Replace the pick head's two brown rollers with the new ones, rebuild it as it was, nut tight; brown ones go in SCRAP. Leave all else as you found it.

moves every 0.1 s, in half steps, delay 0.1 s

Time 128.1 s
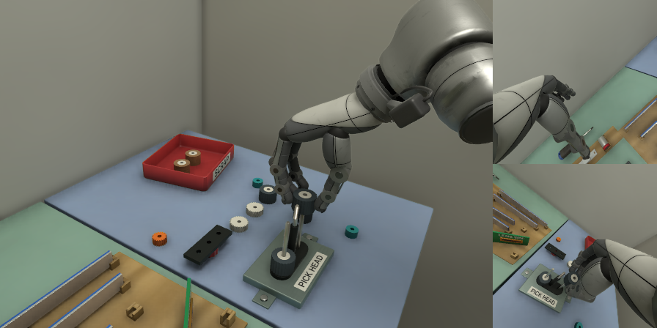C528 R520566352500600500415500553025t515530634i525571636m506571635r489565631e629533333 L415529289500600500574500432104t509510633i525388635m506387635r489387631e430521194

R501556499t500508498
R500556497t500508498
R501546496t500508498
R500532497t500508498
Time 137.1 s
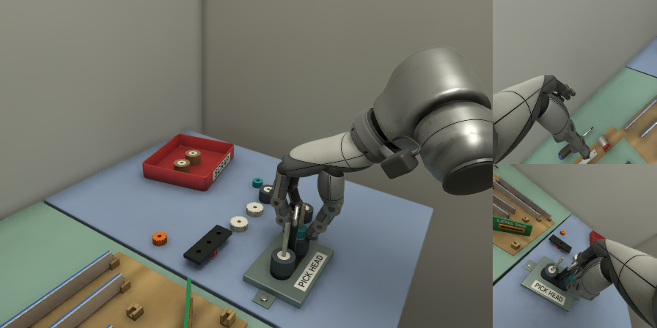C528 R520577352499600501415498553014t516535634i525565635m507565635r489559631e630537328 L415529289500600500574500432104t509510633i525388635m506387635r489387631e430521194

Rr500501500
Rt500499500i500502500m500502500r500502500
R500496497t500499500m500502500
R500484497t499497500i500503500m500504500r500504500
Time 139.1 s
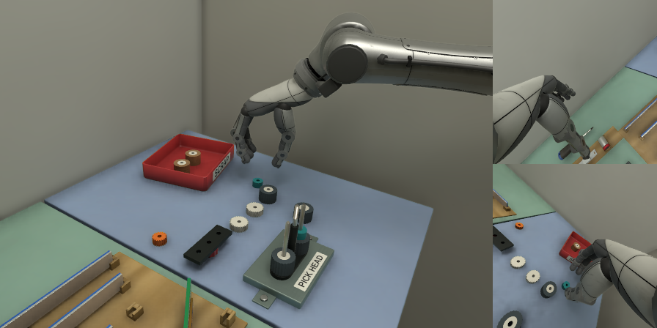C528 R508578399498600499406499534036t514525634i525577635m507577635r489578631e609522349 L415529289500600500574500432104t509510633i525388635m506387635r489387631e430521194

R501526501
R501512496500500500500
R500504497
hold
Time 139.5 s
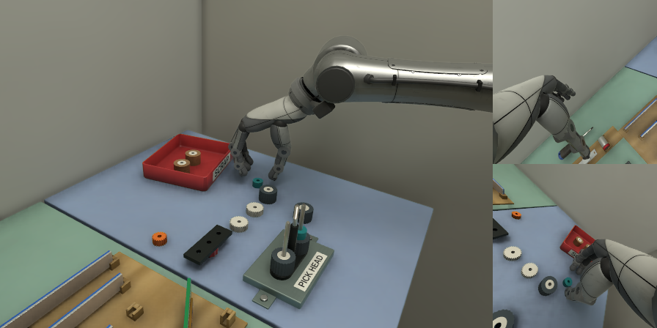C528 R508583400498600500406498533036t514525634i525577635m507577635r489578631e608524349 L416529289500600500574500432104t509510633i525388635m506387635r489387631e430521194

hold
R501510496t500502500i500499500m500499500r500498500
R503520494t501505500i500495500m500496500r500494500
R501518496t501508500i500492500m500492500r500491500
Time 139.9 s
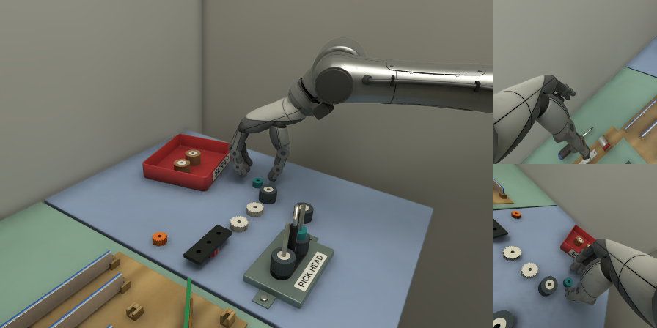C528 R508585400498600500406498533035t514525634i525576635m507577635r489577631e608525348 L415529289500600500574500432104t509510633i525388635m506387635r489387631e430521194

R500510497t502510500i500490500m500490500r500490500
Rt502510500i500489500m500489500r500492500
Rt500502500i499499500m500501500r500496500
Rt500503499i499499499m499500500r500496500
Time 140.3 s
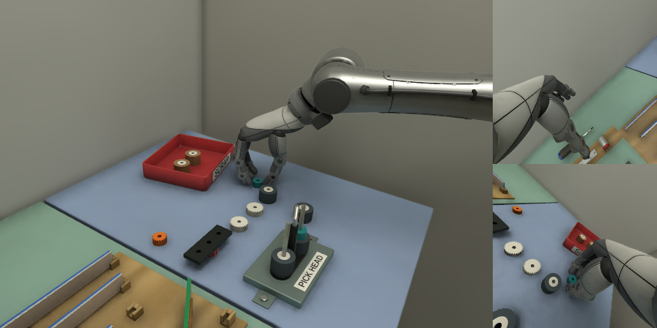C528 R508587400498600500406498533013t516535634i525565636m507565635r489566632e607525348 L415529289500600500574500432104t509510633i525388635m506387635r489387631e430521194

Rt500504499i499498499m500499500r500495500
Rr500497500
Rr500497500
hold
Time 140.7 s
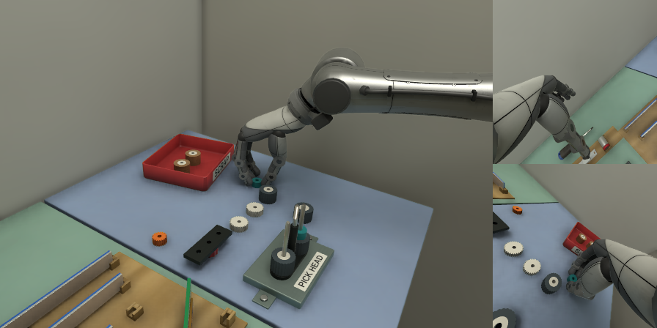C528 R508587400498600500406498533013t516536634i524565635m507566636r489561632e607525348 L415529289500600500574500432104t509510633i525388635m506387635r489387631e430521194

R501496499
R501484499
R501470496
R501450487
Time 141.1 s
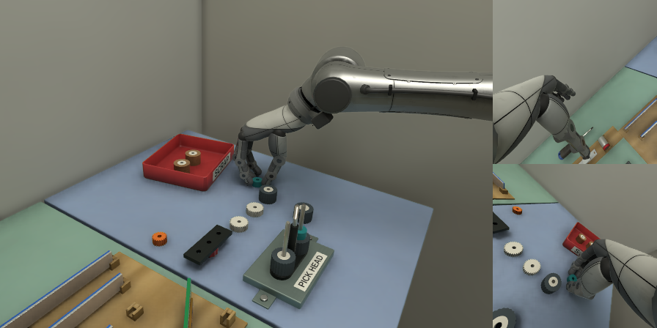C528 R508585400498600500406498533013t516536634i524565635m507566636r489560632e608524348 L415529289500600500574500432104t509510633i525388635m506387635r489387631e430521194

R502436477500498500500
R506432462500494500500
R507438446500494500500
R506446435500492500500
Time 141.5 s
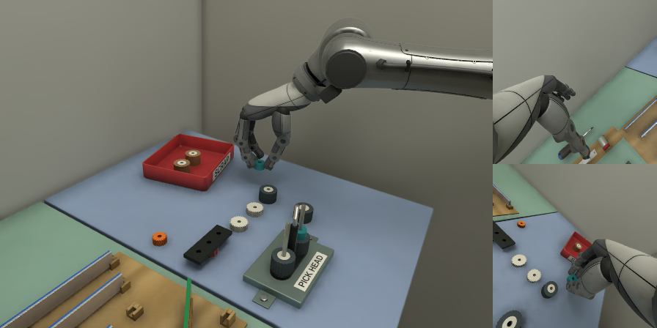C528 R508573394498600501405498531013t516536634i524565635m507566636r489560632e614520349 L415529289500600500574500432104t509510633i525388635m506387635r489387631e430521194

R509454426500492500500
R509458420499490499500
R510464416499490499500
R510468413497490500500
